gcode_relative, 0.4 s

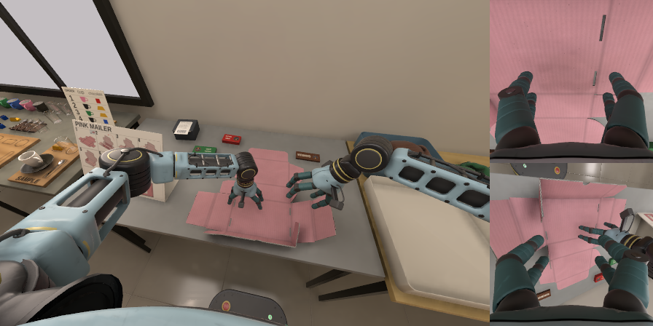R 433 -112 1019, -1 43 -90, -1 90 43, 76, tips 19 -47 131, 19 46 131, -19 46 131, -19 -45 132. L 472 75 853, 0 0 -100, -1 100 0, 110, tips 19 62 132, 19 -64 132, -19 -65 132, -19 60 133. Base. Camera 132 11 1481, 65 12 -75, 19 -98 0

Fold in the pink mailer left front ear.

T1 G91 G1 X4.4 Y55.2 Z-60.8 A-13.5 B-0.2 C0.4 S80.6
T2 G91 G1 X-47.7 Y64.9 Z39.9 A0.0 B0.0 C0.0 S111.6
T2 M100 (thumb) 0.0 1.4 -0.8
T2 M100 (middle) 0.0 -0.6 -1.2
T2 M100 (ring) 0.0 2.7 -1.2
